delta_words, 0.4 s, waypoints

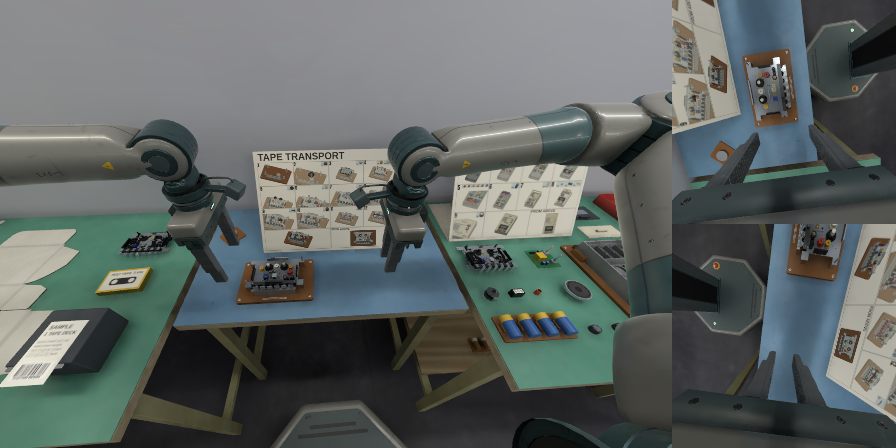R 121 423 312, 0 100 0, -6 0 100, 31. L -247 412 310, 0 100 0, 6 0 -100, 90. Base. Camera 558, 0 70 71, 100 0 0

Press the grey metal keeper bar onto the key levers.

done
